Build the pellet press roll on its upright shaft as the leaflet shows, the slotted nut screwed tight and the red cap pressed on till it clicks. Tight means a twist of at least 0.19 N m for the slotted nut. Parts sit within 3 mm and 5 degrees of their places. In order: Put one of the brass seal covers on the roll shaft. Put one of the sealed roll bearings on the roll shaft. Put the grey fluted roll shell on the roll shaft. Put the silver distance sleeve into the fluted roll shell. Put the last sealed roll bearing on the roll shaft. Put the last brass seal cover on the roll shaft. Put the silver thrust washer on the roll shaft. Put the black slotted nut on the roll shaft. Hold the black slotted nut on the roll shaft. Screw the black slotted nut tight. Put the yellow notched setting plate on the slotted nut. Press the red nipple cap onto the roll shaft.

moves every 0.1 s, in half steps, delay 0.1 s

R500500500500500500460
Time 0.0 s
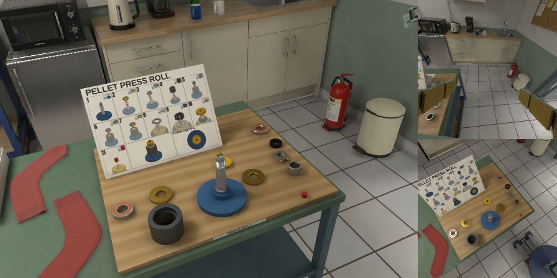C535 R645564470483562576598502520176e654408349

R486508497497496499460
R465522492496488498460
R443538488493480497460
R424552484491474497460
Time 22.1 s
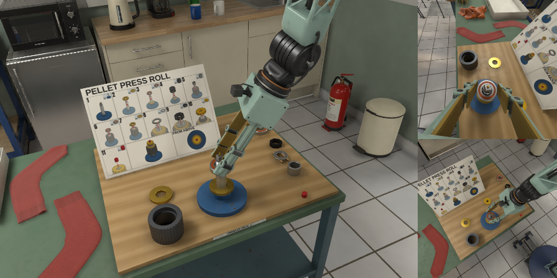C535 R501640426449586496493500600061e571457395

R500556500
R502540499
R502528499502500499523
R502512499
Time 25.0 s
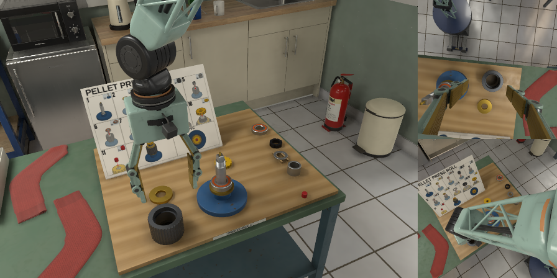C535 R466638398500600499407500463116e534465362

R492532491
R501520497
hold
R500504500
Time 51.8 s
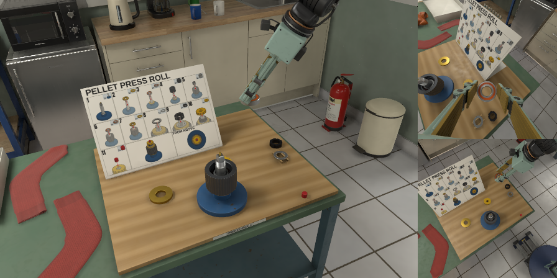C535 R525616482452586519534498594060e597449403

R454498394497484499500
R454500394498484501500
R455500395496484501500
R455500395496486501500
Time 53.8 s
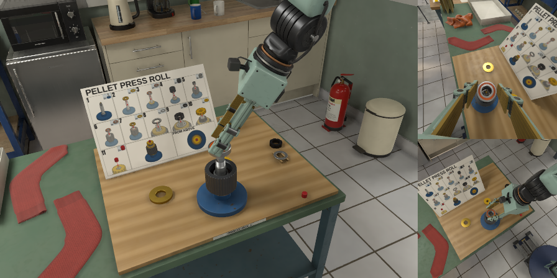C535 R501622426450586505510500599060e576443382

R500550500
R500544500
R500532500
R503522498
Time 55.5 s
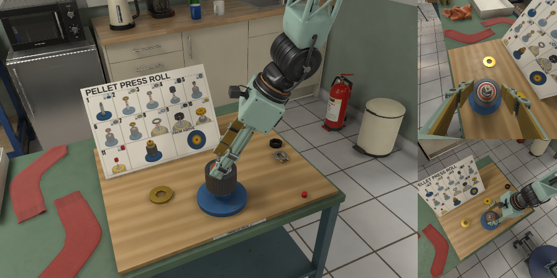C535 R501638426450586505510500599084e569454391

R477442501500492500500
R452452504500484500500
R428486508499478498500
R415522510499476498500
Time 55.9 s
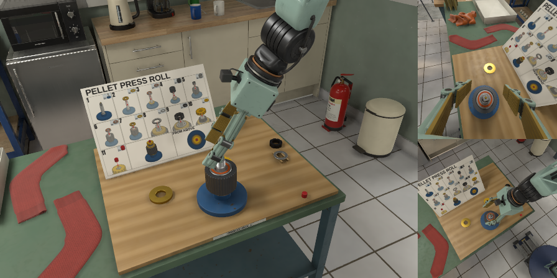C535 R496628426449586503505499600098e572449386

R406548511498476501500
R405552510499476503500
R409550509501478504500
R408554510502478503500
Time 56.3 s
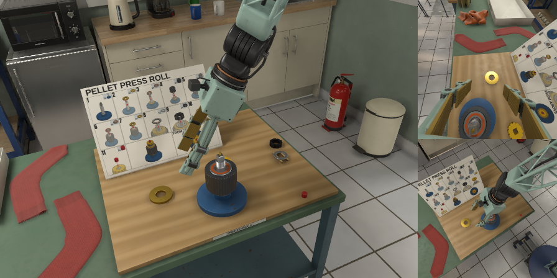C535 R475637428451587492485501599098e561461390

R414558508502482503500
R422558507501488504500
R441558506
R459554504502498506500
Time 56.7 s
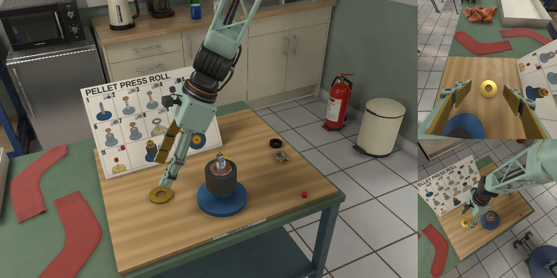C535 R459649430453587486473502596098e549477394

R480540502
R492528503
R498514501
R500508500501502502500
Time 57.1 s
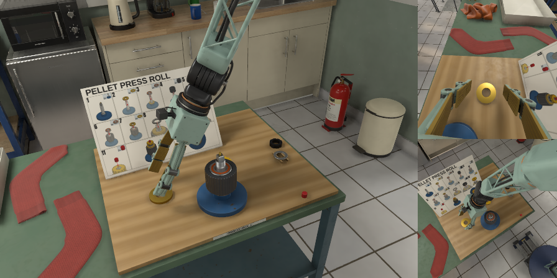C535 R455657431452587486472501596098e544486396

hold
hold
hold
R500516500
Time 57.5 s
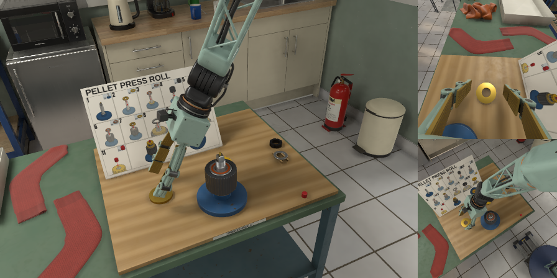C535 R455657430452586486473500596098e544486397

R500532500
R500542500
R498538501
R500528500
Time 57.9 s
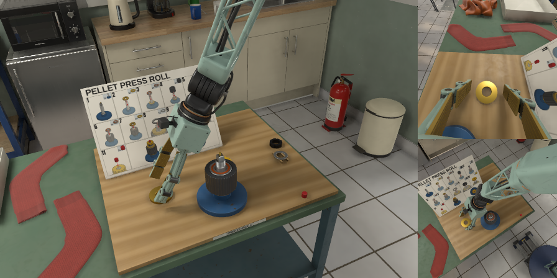C535 R455664430452586486473500596098e542490398

R500522500500500500460
R500508500501500502460
R500504500501500502460
R500502500500500500460
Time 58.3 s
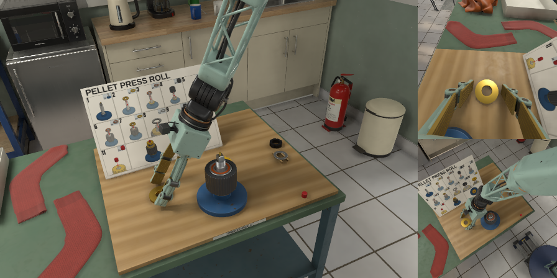C535 R454667430451586486473500596080e541494399

R500500500500500500460
R500500500500500500490
R500500500500500500490
R500500500500500500490
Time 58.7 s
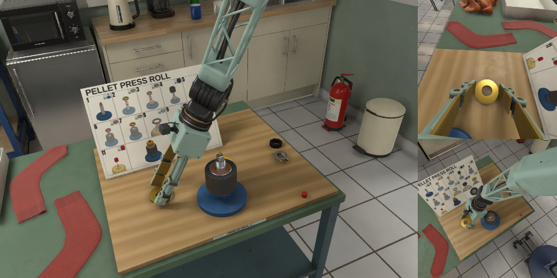C535 R455667430451586486473500596071e541494399

hold
hold
hold
hold
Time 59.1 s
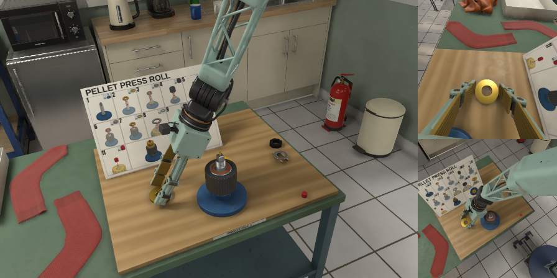C535 R455667430451586486473500596071e541494399

R500474500
R502444499
R504408499501502497500
R507392500501504497500
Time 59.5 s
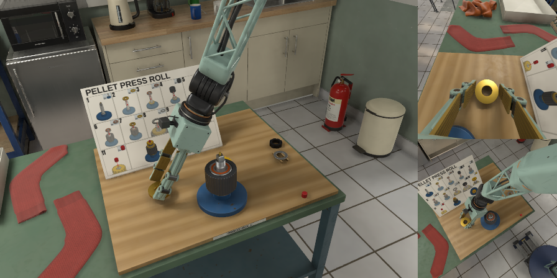C535 R455660430451586487473500596071e542490398

R512384499499504498500
R518384498497504499500
R528386498497504499500
R541394496499504498500
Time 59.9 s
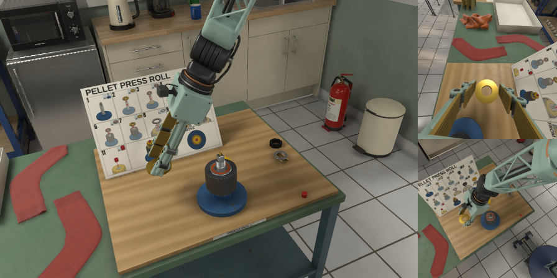C535 R458637430451586489477499597071e550472391

R561404494499504498500
R581422491
R599450488497502499500
R609476488497504499500
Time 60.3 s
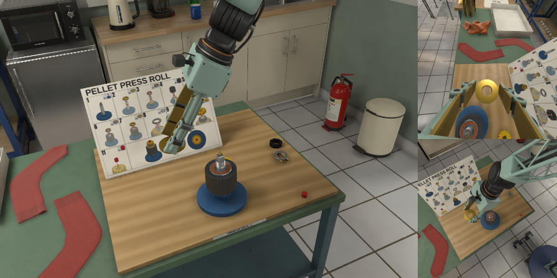C535 R471618429450586492481498598071e562454384

R611494489496504498500
R609502488
R592512490497502495500
R571524490
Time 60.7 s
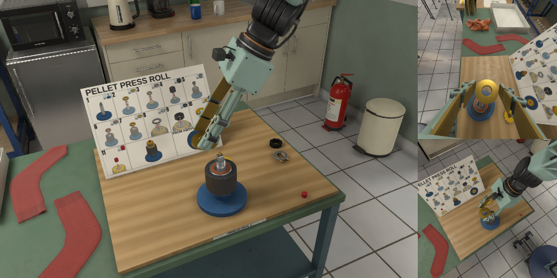C535 R494617427449586493484499599071e575445384

R540530494
R515528497
R502520499
R499510498
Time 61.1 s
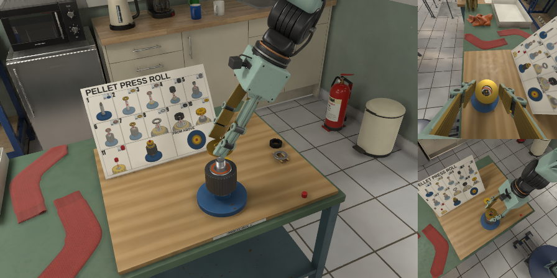C535 R501622426450586492484500599071e578446387

hold
hold
R500514500501500502500
R501530502
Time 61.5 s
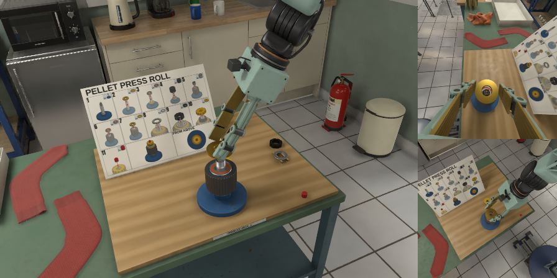C535 R501623426451587492484500599071e577446388

R500546500
R502550499
R500544500
R501534502
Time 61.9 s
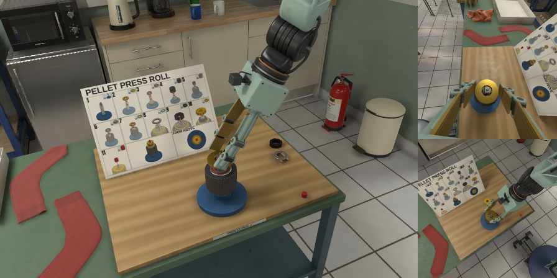C535 R501633426450586492484500599071e574452392

R503522501
R500518500500502500523
R500512500
R500506500500500500500
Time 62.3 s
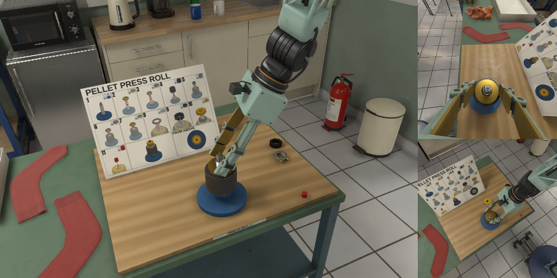C535 R501638426450586492485500599071e572456395

hold
hold
hold
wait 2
R500476500
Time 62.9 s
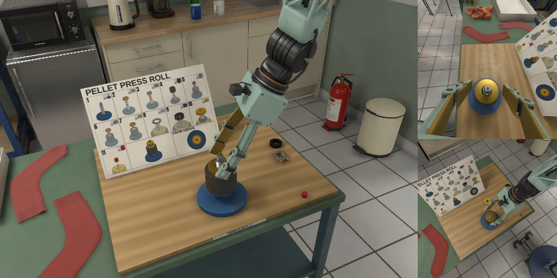C535 R501638426450586492484500599094e572457396

R502448503500502500480
R516426513500514500500
R532426529499528498500
R556456549499534498500
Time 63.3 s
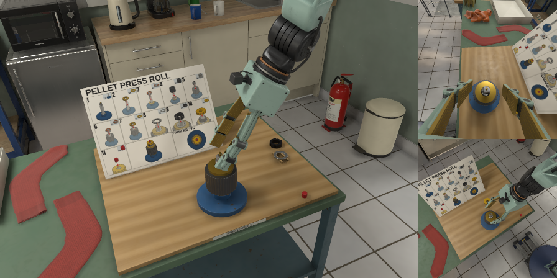C535 R502629427449586494488500599087e576450391

R571490565499536498500
R581520575498536497500
R583526574499536496500
R583528574502536496500
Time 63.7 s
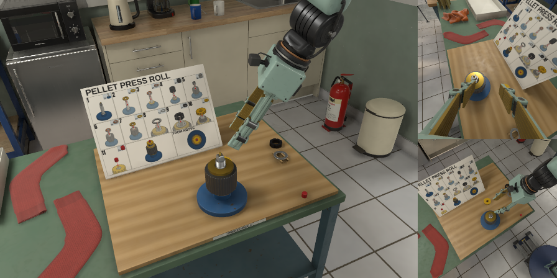C535 R515625439450587506514501599074e586445392

R581530573502536496500
R581530573501538497500
R581532573502538496500
R578540570502538496500
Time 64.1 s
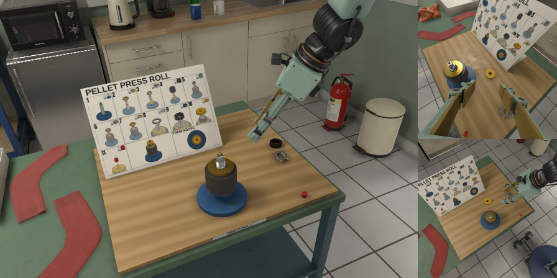C535 R532631454454587517538502592074e593448400

R573550567501534494500
R564564561501524494500
R551572550
R532574532
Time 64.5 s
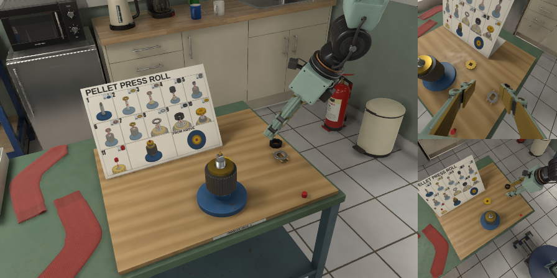C535 R548641467460588526558502582074e597455409

R515566514
R503550505
R499532503
R498516501
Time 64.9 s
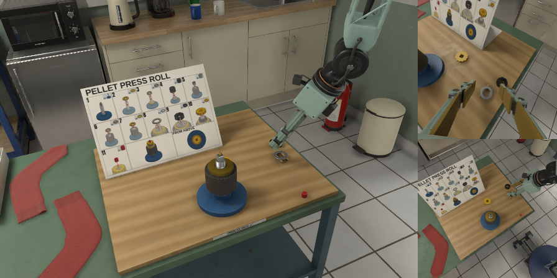C535 R552654471461588527559501581074e597466419

R500508500
R500504500
hold
hold
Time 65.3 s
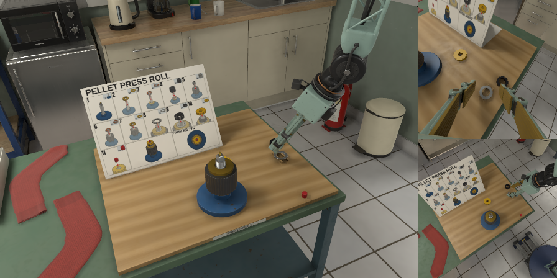C535 R552657471462588528559500581074e596468420

hold
R498516501
R497530499
R498540501
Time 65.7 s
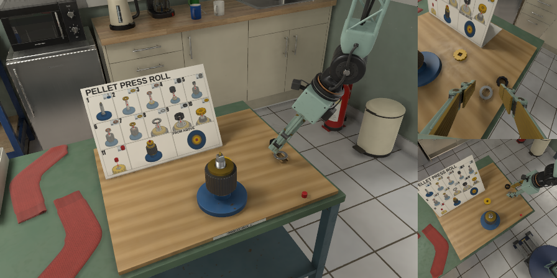C535 R552657471462588528559500581074e596469420

R500534500
R500526500
R500518500501500502460
R500508500501500502460
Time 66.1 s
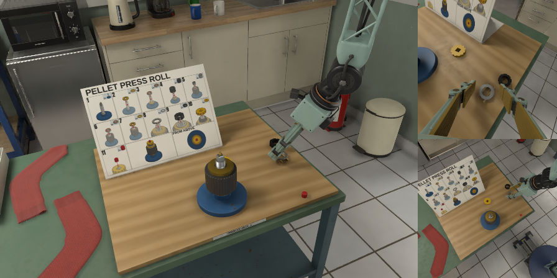C535 R552664471462588527559500581074e594475424

R500504500500500500460
R500502500500500500460
R500500500502500499460
R500500500500500500490
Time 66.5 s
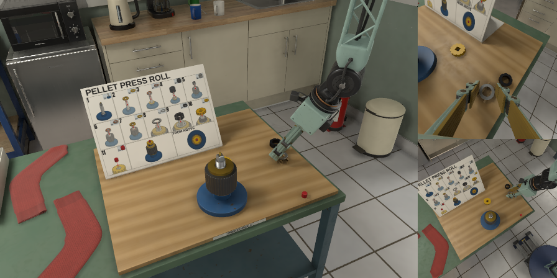C535 R552666471461588528559500581047e594476425

R499500498500500500490
R500500500500500500490
R500500500
hold
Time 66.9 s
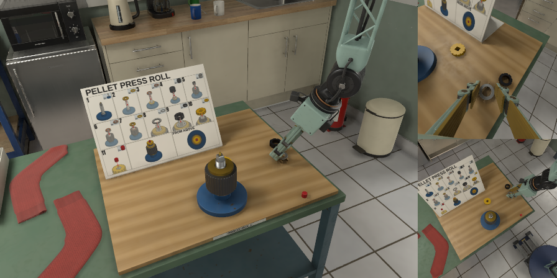C535 R552666471461588528559500581046e594476425

hold
hold
R500476500
R500446500
R499416496499496498500
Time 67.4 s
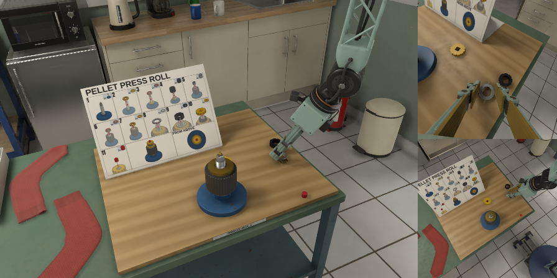C535 R551665472461588528559500581046e594475424

R495402493499490498500
R488396489497486499500
R481394484498484501500
R471398476498484501500
